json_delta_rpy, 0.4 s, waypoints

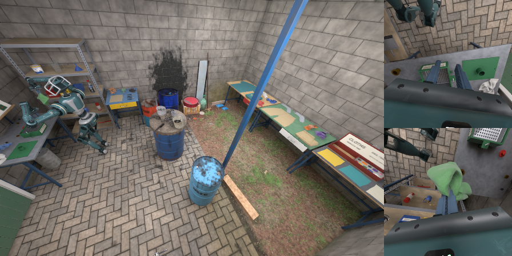R 465 -58 444, 0 0 -100, 71 71 0, 2. L 271 327 322, 1 1 -100, 1 100 1, 35. Base. Camera -1732 1621 1540, -4 -72 -69, -100 -2 7

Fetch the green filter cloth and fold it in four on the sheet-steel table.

{"right": {"position": {"x": -0.4, "y": 0.3, "z": 0.3}, "rotation": {"roll": 0.0, "pitch": -0.1, "yaw": 0.0}, "grip": 0.00}, "left": {"position": {"x": -0.3, "y": 0.2, "z": 0.0}}, "base": {"forward": 90.9, "left": 31.6, "turn_left": 8.7}}
